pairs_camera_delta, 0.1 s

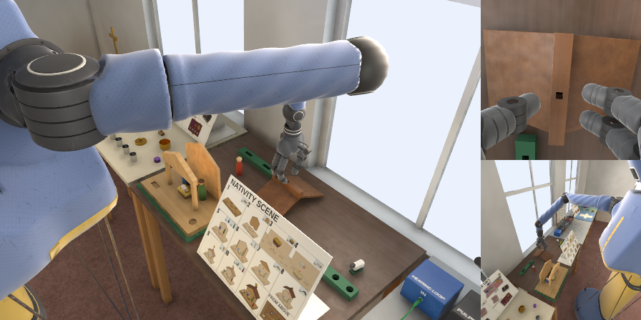R 176 49 1452, 0 80 60, -80 36 -48, 41, tips 0 -33 177, 15 31 178, -15 31 179. Base. Camera 1048, -1 -80 -60

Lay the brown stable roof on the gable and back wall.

position x=+0 y=+2 z=+1 rotation rx=+0.2 ry=+0.1 rz=-0.2 thumb thumb_x=+0 thumb_y=+0 thumb_z=+0 index index_x=+0 index_y=+0 index_z=+0 middle middle_x=+0 middle_y=+0 middle_z=+0 | base forward=+0 left=+0 turn_left=+0.0
